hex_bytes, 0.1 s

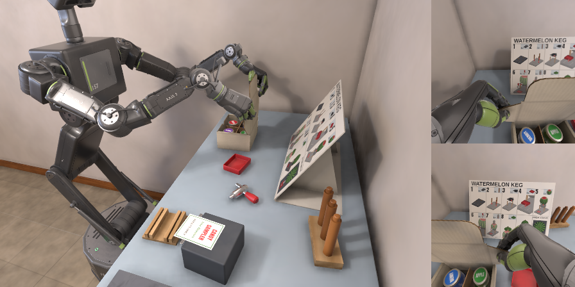R 92 397 866, 31 82 48, 83 1 -56, 0, tips 15 40 123, 24 52 125, 7 55 125, -10 41 58, -22 41 52. L 164 396 1079, -3 82 -57, -100 0 4, 0, tips 14 -38 124, 24 -50 125, 6 -53 126, -10 -42 57, -22 -42 51. Base. Camera 571, -3 51 86, 100 5 0

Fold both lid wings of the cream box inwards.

7FE7CB8007827FE8B2FFF8008008008008008008008008008028147EE8008008007FC82E7FF88C80173CFFF800800800800800800800800800800800800800800800800800800
